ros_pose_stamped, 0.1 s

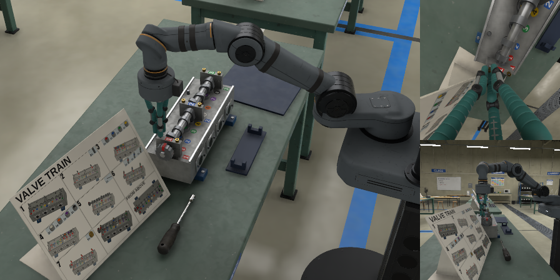R 665 204 186, 0 0 -100, -43 -90 0, 8. Base. Camera 57 1404 1320, 27 -70 -66, -93 -36 1
pose: {position: {x: 0.6654, y: 0.2040, z: 0.1858}, orientation: {x: -0.975, y: 0.223, z: 0.001, w: 0.001}}
gripper: {position: 0.0085}
base: {forward: 0.0000, left: 0.0000, turn_left: 0.000}

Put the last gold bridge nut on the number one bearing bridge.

pose: {position: {x: 0.6654, y: 0.2041, z: 0.1814}, orientation: {x: -0.966, y: 0.259, z: 0.001, w: 0.001}}
gripper: {position: 0.0000}
